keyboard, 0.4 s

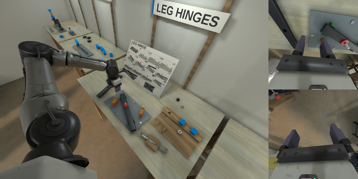R 264 388 -359, 0 100 0, 37 0 -93, 94. L -130 563 507, 0 100 0, 62 -1 -79, 47. Base. Head 68 49. Camera 646, 0 75 66, 100 0 0

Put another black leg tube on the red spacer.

L> a47 f27 w73 q14
